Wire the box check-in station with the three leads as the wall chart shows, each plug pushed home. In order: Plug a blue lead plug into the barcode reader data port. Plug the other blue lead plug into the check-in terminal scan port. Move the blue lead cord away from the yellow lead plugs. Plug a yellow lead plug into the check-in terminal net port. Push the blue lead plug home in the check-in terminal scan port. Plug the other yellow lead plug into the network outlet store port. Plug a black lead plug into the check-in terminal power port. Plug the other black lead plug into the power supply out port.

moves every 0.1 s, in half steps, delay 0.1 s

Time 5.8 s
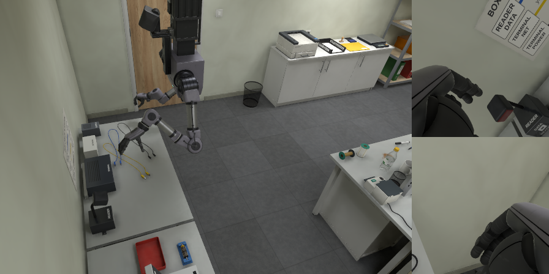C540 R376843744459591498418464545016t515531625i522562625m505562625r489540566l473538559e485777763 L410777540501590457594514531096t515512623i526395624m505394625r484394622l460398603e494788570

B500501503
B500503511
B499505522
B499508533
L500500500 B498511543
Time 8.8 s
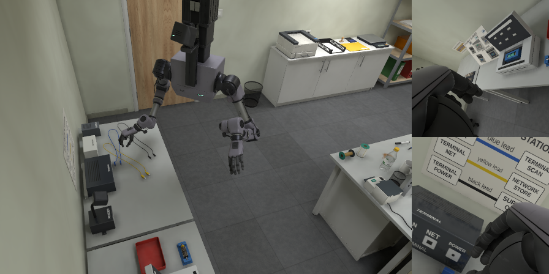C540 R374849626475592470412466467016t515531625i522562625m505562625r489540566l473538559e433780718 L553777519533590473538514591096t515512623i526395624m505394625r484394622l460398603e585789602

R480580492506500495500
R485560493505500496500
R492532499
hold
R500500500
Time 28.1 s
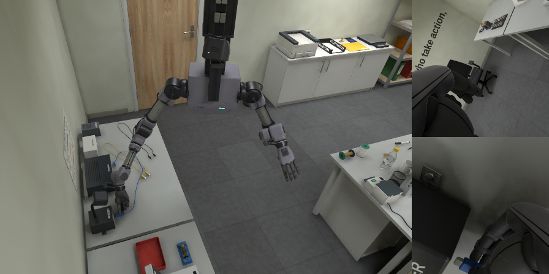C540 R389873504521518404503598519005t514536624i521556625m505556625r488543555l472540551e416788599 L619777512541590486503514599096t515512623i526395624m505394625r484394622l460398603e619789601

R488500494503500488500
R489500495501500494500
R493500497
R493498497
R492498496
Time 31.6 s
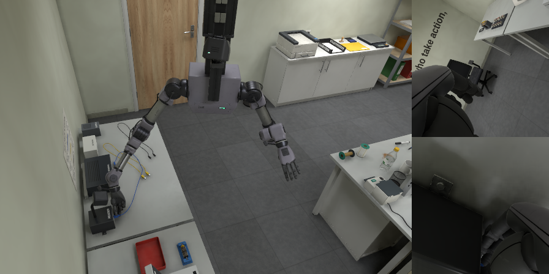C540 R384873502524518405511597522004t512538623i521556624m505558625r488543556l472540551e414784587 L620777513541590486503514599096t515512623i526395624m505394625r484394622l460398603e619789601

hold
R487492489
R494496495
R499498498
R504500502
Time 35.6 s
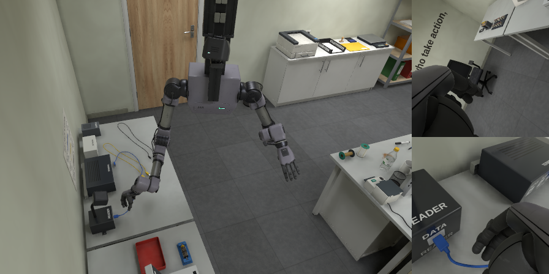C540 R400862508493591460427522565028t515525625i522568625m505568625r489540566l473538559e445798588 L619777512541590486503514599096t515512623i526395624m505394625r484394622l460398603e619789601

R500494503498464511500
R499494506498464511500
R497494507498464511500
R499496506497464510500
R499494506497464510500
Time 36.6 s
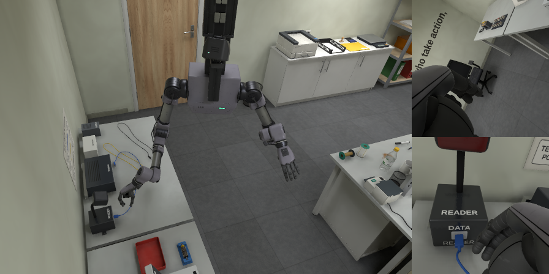C540 R400859511502590457400505505028t515525625i522568625m505568625r489540566l473538559e441799609 L619777512541590486503514599096t515512623i526395624m505394625r484394622l460398603e619789601

R500494507499464508500
R497494507499464508500
R497494507498464511500
R499496508498464511500
R500496510497464510500
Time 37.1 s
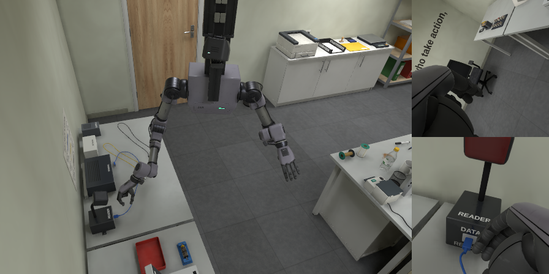C540 R400857513508590458404495472028t515525625i522568625m505568625r489540566l473538559e435796618 L619777512540590486503514599096t515512623i526395624m505394625r484394622l460398603e619789601

R499494508497464510500
R499496508498464511500
R499496508500464510500
R499496508500464510500
R499494508498464511500
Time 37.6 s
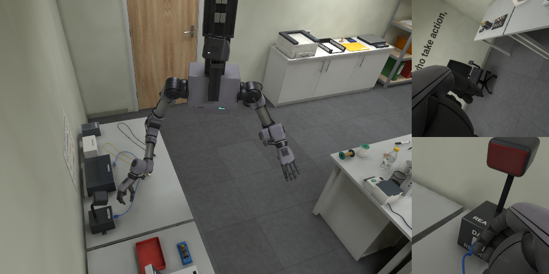C540 R400856515512591460419486442028t515525625i522568625m505568625r489540566l473538559e428792625 L619777512541590486503514599096t515512623i526395624m505394625r484394622l460398603e619789601

R497496507498464511500
R499496508499464508500
R499496508499464508500
R499496508500464510500
R500496507500464510500
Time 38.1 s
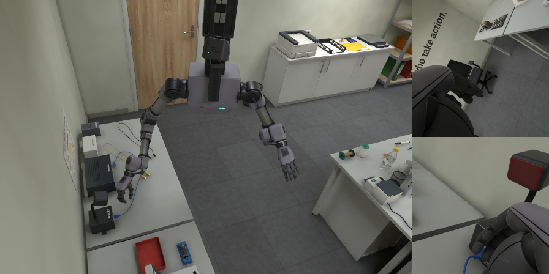C540 R400855517516592464444479420028t515525625i522568625m505568625r489540566l473538559e421787628 L619777512540590486503514599096t515512623i526395624m505394625r484394622l460398603e619789601

R500494507498464511500
R499494508498464511500
R500496510500464510500
R500496507500464510500
R500496507500466510500
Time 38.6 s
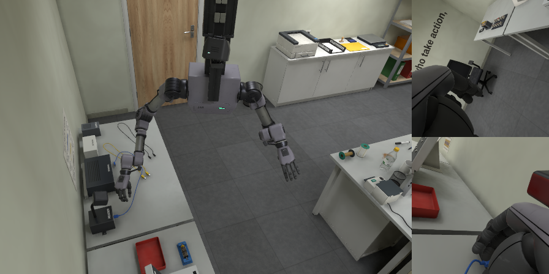C540 R400854520518593469475473407028t515525625i522568625m505568625r489540566l473538559e412781629 L619777512541590486503514599096t515512623i526395624m505394625r484394622l460398603e619789601

R501496504500476507500
R502498503
R501500502
hold
hold
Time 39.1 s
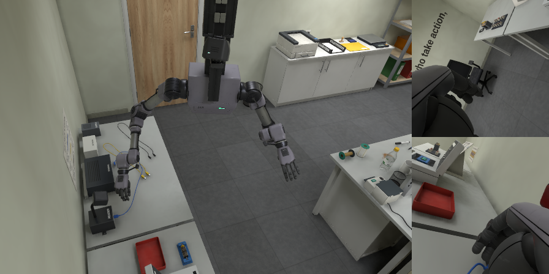C540 R400853521518594471492472404028t515525625i522568625m505568625r489540566l473538559e405776628 L619777512541590486503514599096t515512623i526395624m505394625r484394622l460398603e619789601

B502501495
B505503487
B509505478
B514508469
B518510459
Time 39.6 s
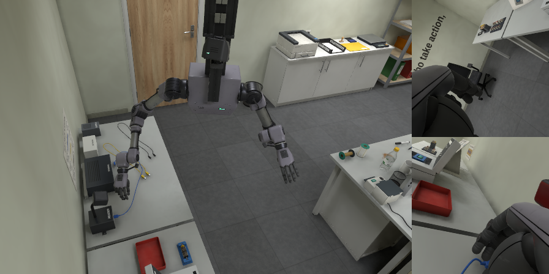C540 R398853523518594471489473404028t515525625i522568625m505568625r489540566l473538559e407776630 L617777507540590485506514599096t515512623i526395624m505394625r484394622l460398603e620789596

B522512452
B525514444
B528515438
B531516431
B533517427
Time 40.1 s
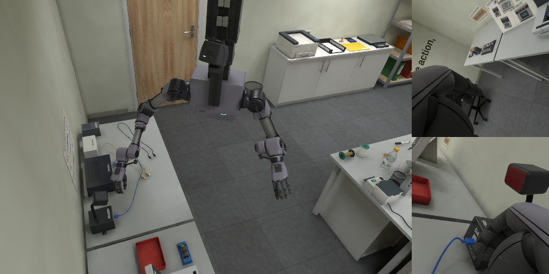C540 R389853535512594468472473408028t515525625i522568625m505568625r489540566l473538559e417776638 L601777479537590478525514596096t515512623i526395624m505394625r484394622l460398603e620789565

B536518421
B536518420
B538519417
B538519417
B538519416
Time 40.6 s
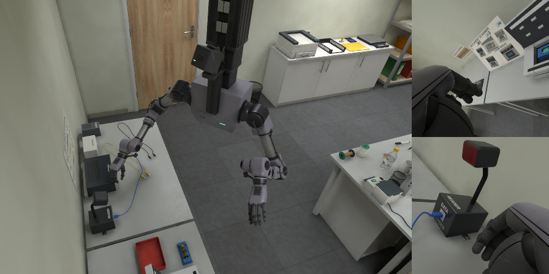C540 R379853555502594466447472420028t515525625i522568625m505568625r489540566l473538559e436776646 L567777442529590468551514585096t515512623i526395624m505394625r484394622l460398603e609789519

B538519417
B537519419
B535518423
B533517426
B531516431
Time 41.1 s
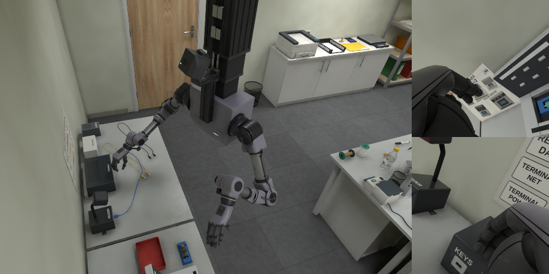C540 R376853579492594467425472439028t515525625i522568625m505568625r489540566l473538559e457776649 L522777415519590461573514566096t515512623i526395624m505394625r484394622l460398603e585789476

B527514440
B524513446
B521511453
B517510461
B513508469
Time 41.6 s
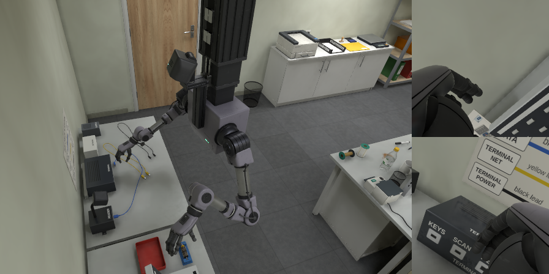C540 R378853596485594469414472457028t515525625i522568625m505568625r489540566l473538559e472776647 L484777404509590458586514549096t515512623i526395624m505394625r484394622l460398603e560789451

B510506478
B505503488
hold
hold
hold
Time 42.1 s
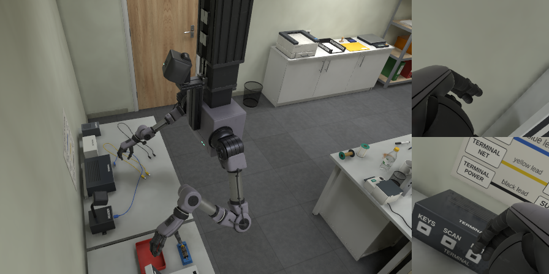C540 R379853602483594471411472463028t515525625i522568625m505568625r489540566l473538559e477776646 L472777403506590458589514542096t515512623i526395624m505394625r484394622l460398603e551789444

hold
hold
hold
Rt503502500i500503501m500501500
Rt524511498i501515501m500511503r500499505l500500501
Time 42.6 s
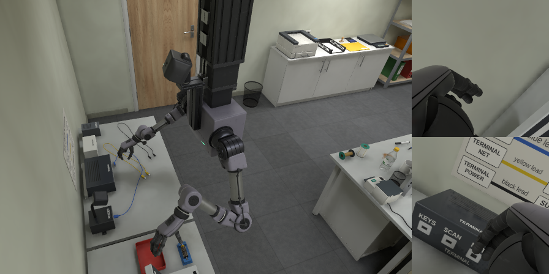C540 R380853602483594471411473463028t515525625i522568625m505568625r489540566l473538559e477776646 L472777403506590458589514543096t515512623i526395624m505394625r484394622l460398603e551789444

Rt545532487i505546494m500534504r500506530l500500514
Rt547550471i506562479m500565491r497544553l497518538
Rt523559458i505550476m500563481r493589536l488561539
Rt495550462i503528479m500547474r492593502l484578514
Rt484530478i501512489m500522482l486564486
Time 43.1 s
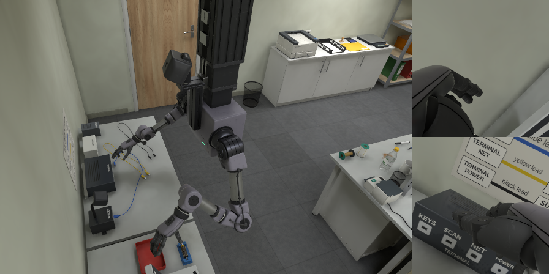C540 R380853602483594471411472463038t571584589i529634606m505638615r484604621l466576605e477776646 L472777403506590458589514543096t515512623i526395624m505394625r484394622l460398603e551789444

Rt492509494i500503498m500504496l495522488
Rt498496506i499495505m500482513r500501499l499505496
Rt494489513i498481516m500425520r504456518l504481512
Rt485484515i497478517m500396483r508408500l513440508
Rt477484513i498482512m500418446r507407455l516422475
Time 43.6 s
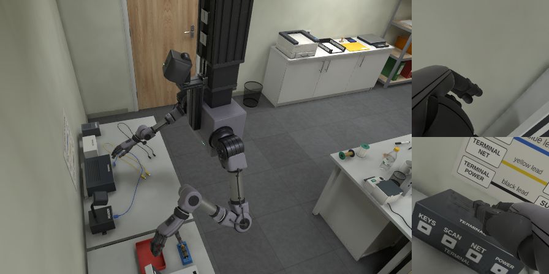C540 R380853602483594471411473463005t555594586i529629610m505599626r483612618l460605599e477776646 L472777403506590458589514543096t515512623i526395624m505394625r484394622l460398603e551789444

Rt482488506m500464446r503447439l511443455
Rt489493501i499491504
Rt497495500m500500493l500498484
Rt498497501m500501495r500501496l500500494
R494508509t499499500m500501496l500501496
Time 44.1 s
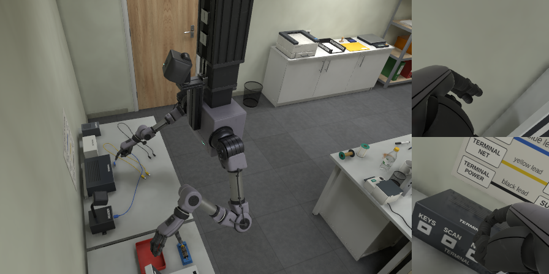C540 R380853602483594471411473463000t534579594i527611621m505540567r489537560l474535558e477776646 L472777403506590458589514543096t515512623i526395624m505394625r484394622l460398603e551789444

R486526528502500499500t499500500r500500499l500501497
R475542548503500498500
R467552561505500496500
R462560570506500495500
R462562570506500495500
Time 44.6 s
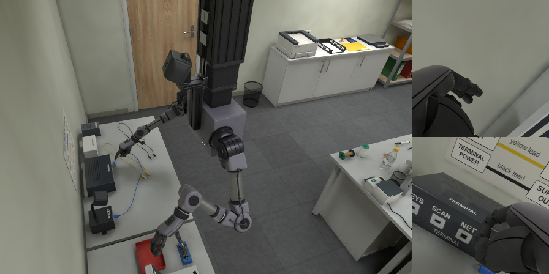C540 R374863613485595473411475463000t533578594i526610621m505540564r489538559l473536555e470776645 L472777403506590458589514543096t515512623i526395624m505394625r484394622l460398603e551789444

R464560553505500494500
R469564525504502492500
R477560502504500492500
R489548495504500495500
R498530501
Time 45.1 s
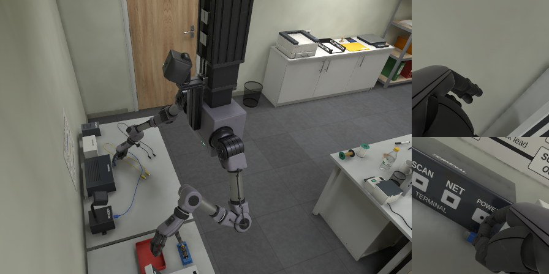C540 R366879621490597476409481462000t533578594i526610621m505540564r489538559l473536555e450781629 L472777403506590457589514543096t515512623i526395624m505394625r484394622l460398603e551789444

R505514504
R506504505502500499500
R509500506
R509498506
R511498505i500498501
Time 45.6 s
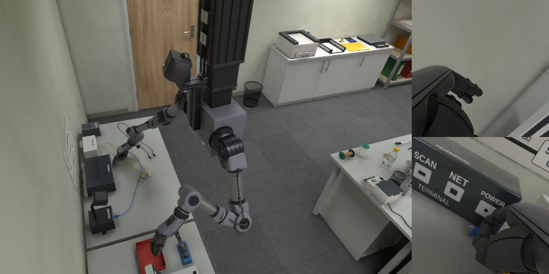C540 R367881621491597477409482462000t533578594i527612621m505540564r489538559l473536555e446781625 L472777403506590458589514543096t515512623i526395624m505394625r484394622l460398603e551789444

R511498505i500498501
R509498506i500498501
R509500506i500498501
R511500505
R511502505
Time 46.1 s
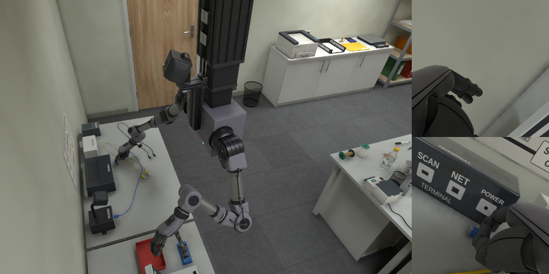C540 R370881623491597477409482462000t533578594i526610622m505540564r489538559l473536555e450782629 L472777403506590458589514543096t515512623i526395624m505394625r484394622l460398603e551789444

R511502505
R507502503i500499500
hold
hold
hold
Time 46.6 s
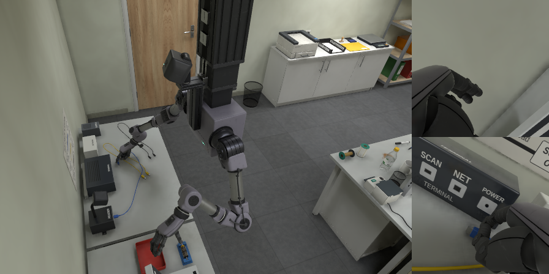C540 R372881624491597477409482462000t533578594i526610621m505540564r489538559l473536555e452782630 L472777403506590458589514543096t515512623i526395624m505394625r484394622l460398603e551789444

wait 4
R502500499
R502494499
R503490500
R505490504
R508492504i500501500
R510496503
